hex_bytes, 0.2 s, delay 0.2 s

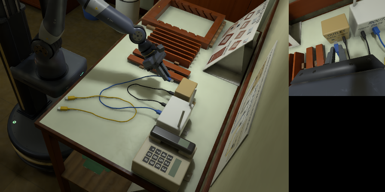R 182 834 851, 63 69 -34, -46 -1 -89, 14. Base. Camera 923, 8 75 66, 99 -10 0

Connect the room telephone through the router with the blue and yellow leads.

7D37C18A0800800800FFF800800800
